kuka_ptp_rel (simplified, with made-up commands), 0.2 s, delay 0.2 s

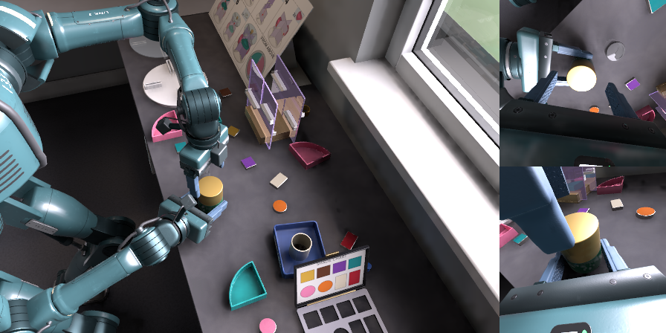R joints 6 2 -27 107 -139 51 -37, 458 68 770, 50 79 -36, 84 -54 0, 60. L joints 87 28 -87 100 -94 89 -138, 452 73 851, 3 -3 -100, 49 87 -1, 85. Torso joints 289. Base. Camera 510 -493 1631, 4 61 -79, 100 1 5

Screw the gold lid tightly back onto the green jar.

R: PTP_REL {A1 -1.42, A2 2.32, A3 1.41, A4 5.31, A5 0.60, A6 3.16, A7 2.13}
R: GRIP(78.4)
L: PTP_REL {A1 -1.63, A2 9.46, A3 2.37, A4 9.94, A5 -3.05, A6 -6.05, A7 0.79}
